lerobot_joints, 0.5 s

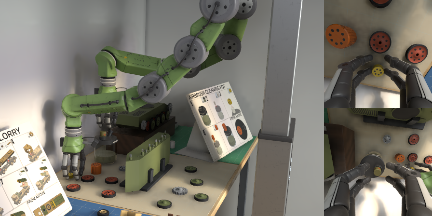R joints -29 14 38 48 136 125 70, 524 46 168, 0 0 -100, -8 100 0, 36, tips 18 -26 146, 18 26 146, -18 26 146, -18 -26 146. L joints 4 28 3 48 152 94 68, 570 231 17, 0 0 -100, -18 98 0, 24, tips 19 21 146, 18 -19 145, -18 -22 146, -18 22 146. Torso joints 833. Base. Camera -172 1569 639, 29 -93 -24, -95 -31 4
{"right_j1.pos": -28.7, "right_j2.pos": 14.4, "right_j3.pos": 38.0, "right_j4.pos": 48.2, "right_j5.pos": 136.1, "right_j6.pos": 125.2, "right_j7.pos": 70.2, "right_grip.pos": 28, "right_thumb_x.pos": 18.4, "right_thumb_y.pos": -25.7, "right_thumb_z.pos": 146.4, "right_index_x.pos": 18.4, "right_index_y.pos": 25.9, "right_index_z.pos": 146.2, "right_middle_x.pos": -18.4, "right_middle_y.pos": 25.9, "right_middle_z.pos": 146.2, "right_ring_x.pos": -18.4, "right_ring_y.pos": -25.9, "right_ring_z.pos": 146.2, "left_j1.pos": 3.9, "left_j2.pos": 28.2, "left_j3.pos": 3.0, "left_j4.pos": 47.8, "left_j5.pos": 151.5, "left_j6.pos": 94.5, "left_j7.pos": 68.0, "left_grip.pos": 19, "left_thumb_x.pos": 18.8, "left_thumb_y.pos": 21.2, "left_thumb_z.pos": 145.8, "left_index_x.pos": 18.4, "left_index_y.pos": -19.0, "left_index_z.pos": 145.3, "left_middle_x.pos": -18.4, "left_middle_y.pos": -21.6, "left_middle_z.pos": 146.2, "left_ring_x.pos": -18.4, "left_ring_y.pos": 22.0, "left_ring_z.pos": 146.1, "t1.pos": 832.9, "forward.pos": 0.0, "left.pos": 0.0, "turn_left.pos": 0.0}

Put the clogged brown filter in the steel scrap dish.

{"right_j1.pos": -28.7, "right_j2.pos": 14.5, "right_j3.pos": 37.8, "right_j4.pos": 48.1, "right_j5.pos": 136.2, "right_j6.pos": 125.0, "right_j7.pos": 70.3, "right_grip.pos": 29, "right_thumb_x.pos": 18.4, "right_thumb_y.pos": -25.7, "right_thumb_z.pos": 146.3, "right_index_x.pos": 18.4, "right_index_y.pos": 26.2, "right_index_z.pos": 146.3, "right_middle_x.pos": -18.4, "right_middle_y.pos": 26.2, "right_middle_z.pos": 146.3, "right_ring_x.pos": -18.4, "right_ring_y.pos": -26.3, "right_ring_z.pos": 146.3, "left_j1.pos": 3.8, "left_j2.pos": 28.8, "left_j3.pos": 2.4, "left_j4.pos": 46.9, "left_j5.pos": 152.0, "left_j6.pos": 93.1, "left_j7.pos": 68.7, "left_grip.pos": 30, "left_thumb_x.pos": 18.8, "left_thumb_y.pos": 27.4, "left_thumb_z.pos": 147.0, "left_index_x.pos": 18.4, "left_index_y.pos": -27.0, "left_index_z.pos": 146.3, "left_middle_x.pos": -18.4, "left_middle_y.pos": -28.4, "left_middle_z.pos": 147.0, "left_ring_x.pos": -18.4, "left_ring_y.pos": 27.9, "left_ring_z.pos": 147.0, "t1.pos": 832.8, "forward.pos": -0.1, "left.pos": -0.1, "turn_left.pos": 0.0}
